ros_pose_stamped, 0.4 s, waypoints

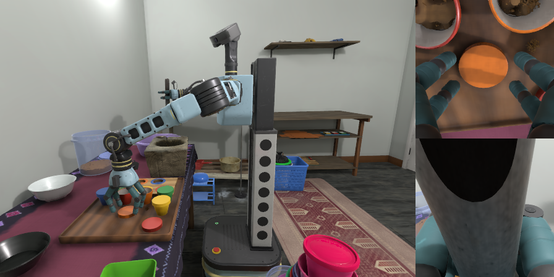R 524 -321 1076, 95 31 -5, 31 -95 0, 0, tips 19 12 115, 19 -17 84, -19 -20 80, -19 10 103. L 420 505 740, 0 0 -100, -99 12 0, 60, tips 19 38 131, 19 -38 131, -19 -38 131, -19 38 131. Base. Camera 118 1118 1106, 5 -97 -22, -100 -5 -2
right_pose: {position: {x: 0.5244, y: -0.3211, z: 1.0762}, orientation: {x: -0.715, y: -0.114, z: -0.682, w: 0.107}}
right_gripper: {position: 0.0000}
right_thumb: {thumb_x: 0.0186, thumb_y: 0.0125, thumb_z: 0.1145}
right_index: {index_x: 0.0186, index_y: -0.0169, index_z: 0.0838}
right_middle: {middle_x: -0.0186, middle_y: -0.0203, middle_z: 0.0803}
right_ring: {ring_x: -0.0186, ring_y: 0.0104, ring_z: 0.1029}
left_pose: {position: {x: 0.4199, y: 0.5047, z: 0.7398}, orientation: {x: 0.664, y: -0.747, z: -0.002, w: 0.002}}
left_gripper: {position: 0.0596}
left_thumb: {thumb_x: 0.0191, thumb_y: 0.0380, thumb_z: 0.1306}
left_index: {index_x: 0.0186, index_y: -0.0378, index_z: 0.1308}
left_middle: {middle_x: -0.0186, middle_y: -0.0377, middle_z: 0.1308}
left_ring: {ring_x: -0.0186, ring_y: 0.0378, ring_z: 0.1309}
base: {forward: 0.0000, left: 0.0000, turn_left: 0.000}

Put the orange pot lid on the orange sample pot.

right_pose: {position: {x: 0.5242, y: -0.3197, z: 1.0784}, orientation: {x: -0.724, y: -0.116, z: -0.672, w: 0.105}}
right_thumb: {thumb_x: 0.0186, thumb_y: 0.0247, thumb_z: 0.1042}
right_index: {index_x: 0.0186, index_y: -0.0210, index_z: 0.0847}
right_middle: {middle_x: -0.0186, middle_y: -0.0233, middle_z: 0.0843}
right_ring: {ring_x: -0.0186, ring_y: 0.0183, ring_z: 0.0915}
left_pose: {position: {x: 0.4196, y: 0.5047, z: 0.7284}, orientation: {x: 0.664, y: -0.748, z: 0.000, w: -0.001}}
left_gripper: {position: 0.0597}
left_thumb: {thumb_x: 0.0185, thumb_y: 0.0382, thumb_z: 0.1304}
left_index: {index_x: 0.0186, index_y: -0.0379, index_z: 0.1309}
left_middle: {middle_x: -0.0186, middle_y: -0.0378, middle_z: 0.1308}
left_ring: {ring_x: -0.0186, ring_y: 0.0381, ring_z: 0.1308}
base: {forward: -0.0002, left: 0.0000, turn_left: 0.000}
